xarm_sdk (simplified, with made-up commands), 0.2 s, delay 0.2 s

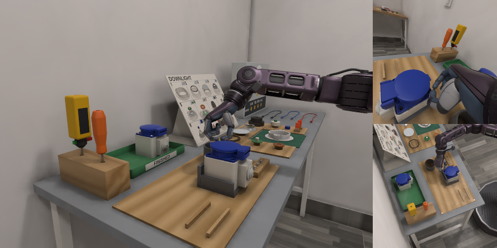R 567 -36 95, -33 20 -92, 52 85 0, 0, tips 15 28 90, 16 45 92, 5 36 58, -8 35 51, -18 34 47. Base. Camera 131 372 283, 80 -56 -23, -57 -82 0
arm.set_servo_cartesian([567.1, -35.6, 94.9, -179.8, -22.8, 148.6])
arm.set_gripper_position(2)
arm.move_thumb(14.6, 28.0, 90.3)
arm.move_index(15.7, 45.2, 91.6)
arm.move_middle(5.3, 36.4, 57.9)
arm.move_ring(-8.4, 34.8, 51.1)
arm.move_little(-18.2, 33.7, 46.7)
base.move(0.0, 0.0, 0.0)

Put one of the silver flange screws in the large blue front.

arm.set_servo_cartesian([565.6, -34.4, 89.1, -179.8, -23.0, 148.6])
arm.set_gripper_position(0)
arm.move_thumb(15.3, 30.4, 89.5)
arm.move_index(16.2, 43.4, 90.4)
arm.move_middle(5.2, 36.3, 58.6)
arm.move_ring(-8.5, 34.4, 51.2)
arm.move_little(-17.9, 33.8, 46.8)
